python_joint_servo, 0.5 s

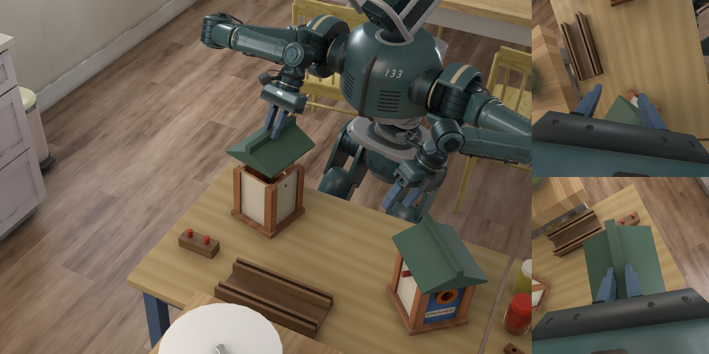R joints 107 38 -82 125 -98 96 88, 418 -110 287, 49 -1 -87, -3 -100 -1, 17. L joints 106 77 -88 123 -78 79 -63, 405 264 252, 28 -28 -92, -88 30 -36, 63. Torso joints 392. Base. Camera 1513 751 1304, -60 -48 -64, -63 77 1
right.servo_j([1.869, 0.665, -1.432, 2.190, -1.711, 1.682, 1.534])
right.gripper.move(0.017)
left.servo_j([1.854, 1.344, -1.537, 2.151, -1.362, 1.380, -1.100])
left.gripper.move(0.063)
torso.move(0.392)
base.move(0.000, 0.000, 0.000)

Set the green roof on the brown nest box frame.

right.servo_j([1.865, 0.675, -1.453, 2.204, -1.734, 1.671, 1.545])
right.gripper.move(0.000)
left.servo_j([1.853, 1.346, -1.538, 2.154, -1.364, 1.378, -1.100])
